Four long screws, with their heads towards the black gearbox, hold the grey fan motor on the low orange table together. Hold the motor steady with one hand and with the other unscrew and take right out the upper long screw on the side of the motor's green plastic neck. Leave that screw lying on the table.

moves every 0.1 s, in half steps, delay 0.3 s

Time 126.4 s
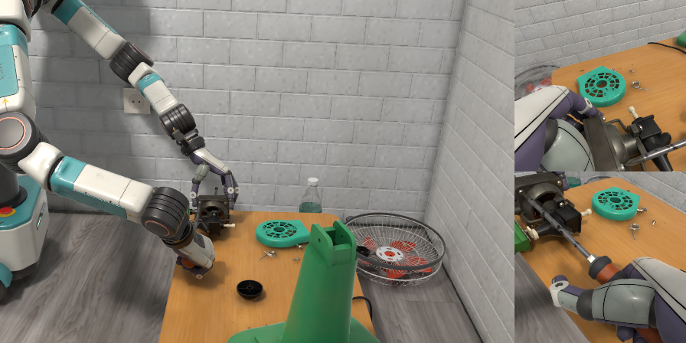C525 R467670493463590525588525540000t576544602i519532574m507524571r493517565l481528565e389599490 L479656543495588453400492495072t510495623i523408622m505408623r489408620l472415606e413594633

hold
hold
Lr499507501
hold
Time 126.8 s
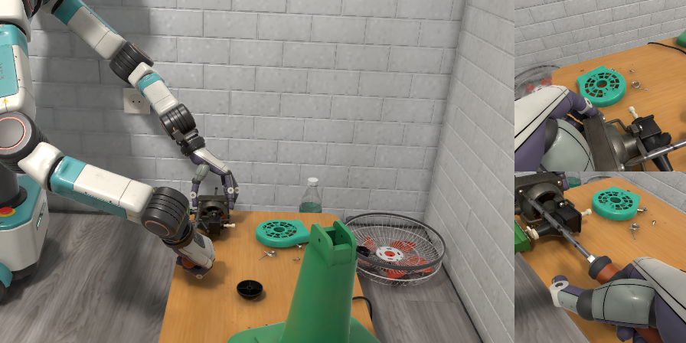C525 R467670493463590525588525540000t576544602i519532574m507524571r493517565l481528565e389599490 L479656543495588453400492495072t510495623i523408622m505408623r489408620l472415606e413594633

hold
hold
hold
hold
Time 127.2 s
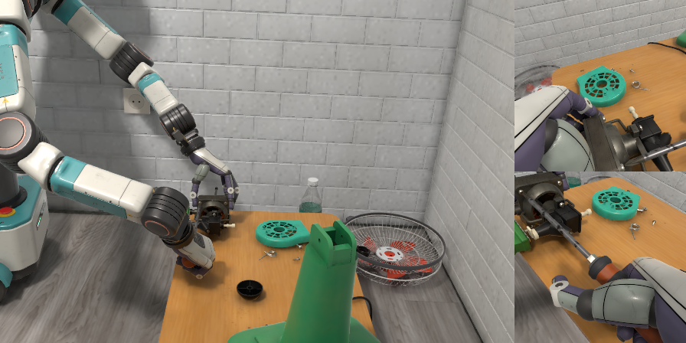C525 R467670493463590525588525540000t576544602i519532574m507524571r493517565l481528565e389599490 L479656543495588453400492495072t510495623i523408622m505408623r489408620l472415606e413594633

hold
hold
hold
hold
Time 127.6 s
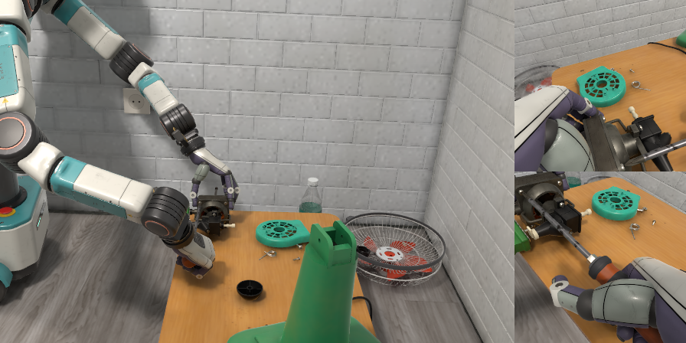C525 R467670493463590525588525540000t576544602i519532574m507524571r493517565l481528565e389599490 L479656543495588453400492495072t510495623i523408622m505408623r489408620l472415606e413594633

hold
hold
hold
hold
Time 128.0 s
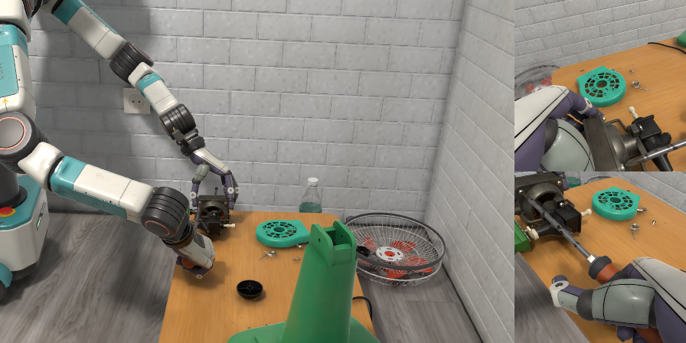C525 R467670493463590525588525540000t576544602i519532574m507524571r493517565l481528565e389599490 L479656543495588453400492495072t510495623i523408622m505408623r489408620l472415606e413594633

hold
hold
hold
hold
